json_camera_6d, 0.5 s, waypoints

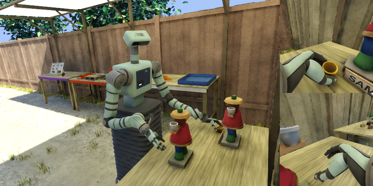R 128 278 995, 82 57 10, -8 28 -96, 57, tips 12 4 105, 18 74 106, 3 74 105. L 606 275 1393, 39 77 -51, -90 20 -39, 36, tips 13 -13 105, 18 -62 106, 4 -61 105. Base. Camera 728, -8 -96 -28
{"right": {"position": [0.128, 0.278, 0.995], "rotation": [0.572, -0.773, -0.275, -0.079, 0.282, -0.956], "gripper": 0.057, "thumb": [0.012, 0.004, 0.105], "index": [0.018, 0.074, 0.106], "middle": [0.003, 0.074, 0.105]}, "left": {"position": [0.606, 0.275, 1.393], "rotation": [0.200, -0.611, -0.766, -0.899, 0.196, -0.391], "gripper": 0.036, "thumb": [0.013, -0.013, 0.105], "index": [0.018, -0.062, 0.106], "middle": [0.004, -0.061, 0.105]}, "base": [0.000, 0.000, 0.000]}

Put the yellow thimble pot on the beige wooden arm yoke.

{"right": {"position": [0.128, 0.279, 0.995], "rotation": [0.572, -0.773, -0.275, -0.079, 0.282, -0.956], "gripper": 0.057, "thumb": [0.013, 0.005, 0.105], "index": [0.018, 0.074, 0.106], "middle": [0.003, 0.074, 0.105]}, "left": {"position": [0.605, 0.275, 1.393], "rotation": [0.200, -0.611, -0.766, -0.899, 0.196, -0.391], "gripper": 0.019, "thumb": [0.014, -0.026, 0.103], "index": [0.018, -0.055, 0.104], "middle": [0.004, -0.058, 0.105]}, "base": [0.000, 0.000, 0.000]}
